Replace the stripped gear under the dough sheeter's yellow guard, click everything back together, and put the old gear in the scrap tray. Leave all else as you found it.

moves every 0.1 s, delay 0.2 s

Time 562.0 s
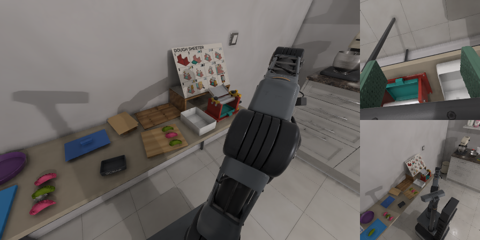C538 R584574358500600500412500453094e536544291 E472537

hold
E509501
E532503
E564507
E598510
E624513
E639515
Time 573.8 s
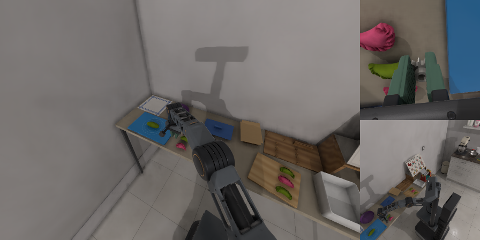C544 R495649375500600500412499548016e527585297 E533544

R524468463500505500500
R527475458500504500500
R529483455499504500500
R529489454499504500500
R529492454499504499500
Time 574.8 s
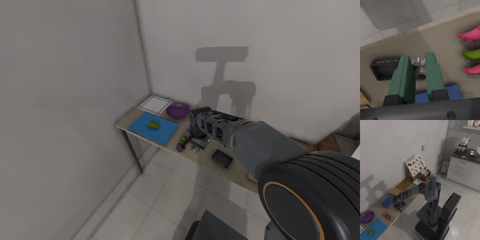C544 R523628331499600501421499561016e546543256 E533544

R521494466499503499500
R515497477
R508499489
R503499496
hold
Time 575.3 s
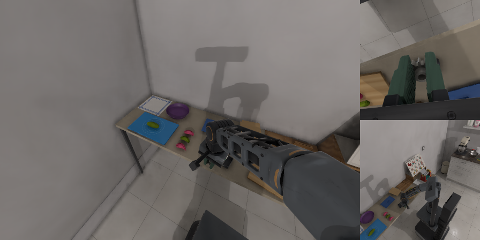C544 R533625315500600501423499564016e551539241 E533544

hold
B500500499
B500500494
B500500487
B500500479
B500500473
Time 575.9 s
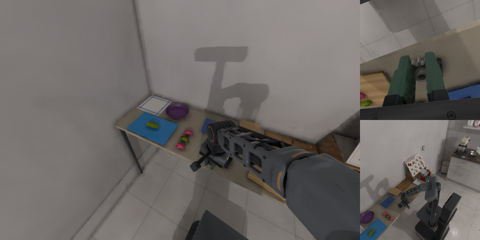C544 R533625315500600500423500564016e551539240 E533544

B500500467
R501500500500501500500 B500500461
B500500455
B500500449
B500500444
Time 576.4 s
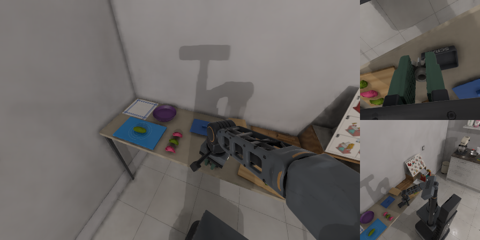C544 R534625315500600500424500565016e551539240 E533544

B500500439
B500500435
B500500431
B500500426
R501500500 B500500423
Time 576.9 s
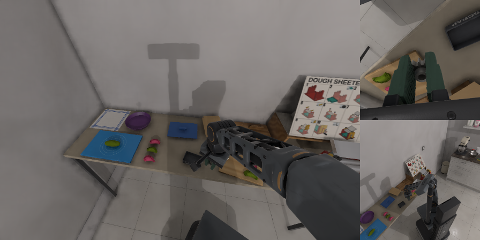C544 R534625315500600500424500565016e551539240 E533544

B500500421
B500500419
B500500416
B500500413
B500500413
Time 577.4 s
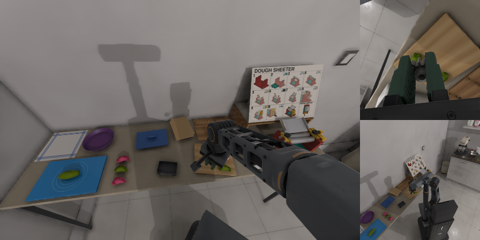C544 R534625315500600500424500565016e551539240 E533544

B500500414
B500500415
B500500415
B500500417
B500500418
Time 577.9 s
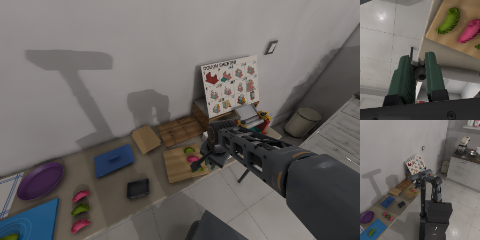C544 R534625315500600500424500565016e551539240 E533544

B500500420
B500500423
B500500428
B500500432
B500500437
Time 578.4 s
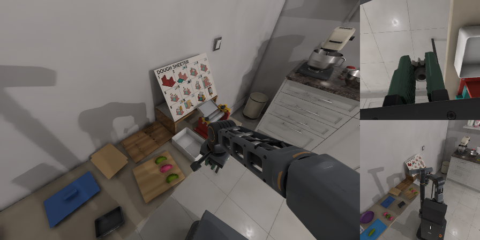C544 R534625315500600500424500565016e551539240 E533544

B500500440
B500500446
R499500500 B500500451
B500500458
B500500463
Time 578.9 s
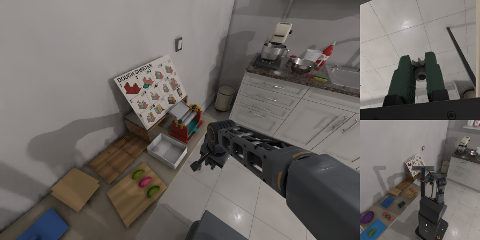C544 R534625315500600500424500565016e551539240 E533544

B500500470
B500500476
B500500483
R499500500 B500500490
hold
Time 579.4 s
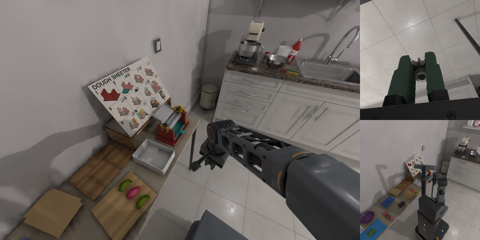C544 R533625315500600500424500565016e551539240 E533544

B505500500
B513500501
B521500500
B529500500
B537500500
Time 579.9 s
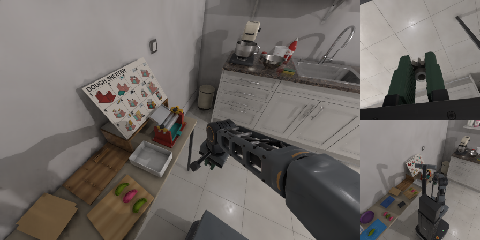C544 R533625315500600500424500565016e551539241 E533544

B545500501
B551500500
B556500500
B561500500
B565500500
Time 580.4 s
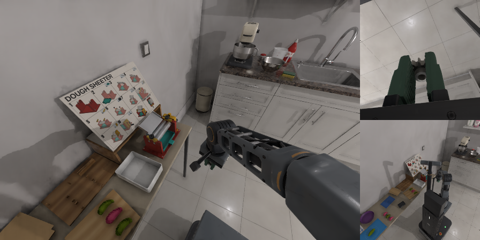C544 R533625315500600500424500565016e551539241 E533544

B568500500
B570500500
B573500500
B572500500
B569500500
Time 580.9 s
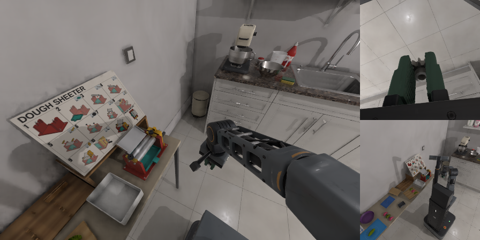C544 R533625315500600500424500565016e551539240 E533544

B567500500
B565500500
B560500500
B555500500
B549500500
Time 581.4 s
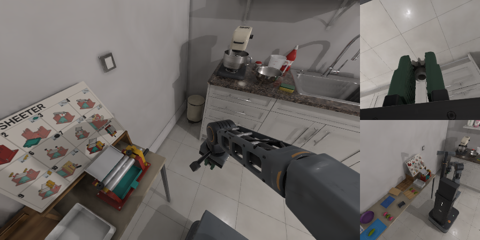C544 R533626315500600500424500565016e551539240 E533544

B543500500
B535500500
B527500500
B519500500
B511500500
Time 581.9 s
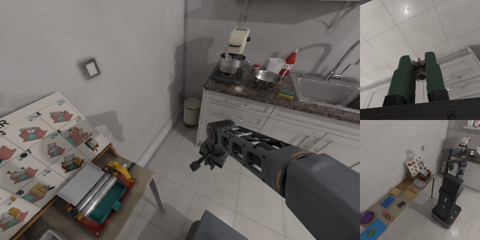C544 R533626315500600500424500565016e551539240 E533544

B504500502
B501500507
B502500514
B504500522
R500500500500499500500 B506500530
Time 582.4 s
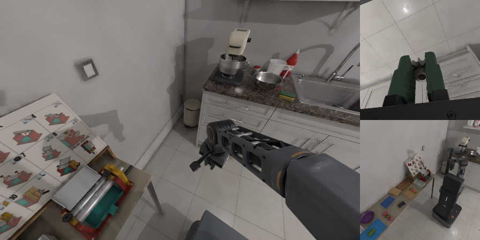C544 R533625315500600500424500565016e551539241 E533544

B507501538
B509501545
B510501550
R500500500 B512501556
B513501562
